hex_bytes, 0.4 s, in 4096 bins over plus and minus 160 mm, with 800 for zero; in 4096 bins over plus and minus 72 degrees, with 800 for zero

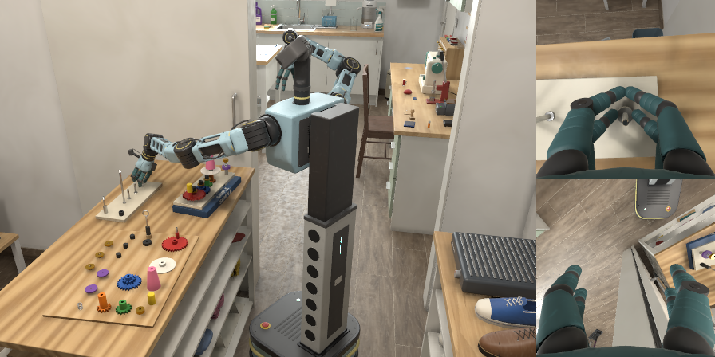R 98 582 2227, 0 100 0, -68 0 -74, 112, tips 19 -66 131, 19 66 131, -19 66 131, -19 -66 131. L -581 935 1927, -42 90 12, 29 0 96, 0, tips 19 6 130, 19 -7 130, -19 -18 131, -19 17 131. Base. Camera 979, 0 43 90, 100 1 0

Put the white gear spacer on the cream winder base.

8008008008008008000008008008008008008008008008008008008008008008007FB7FE80EE5F8008CA82480073D82780078081E80088C816800800800
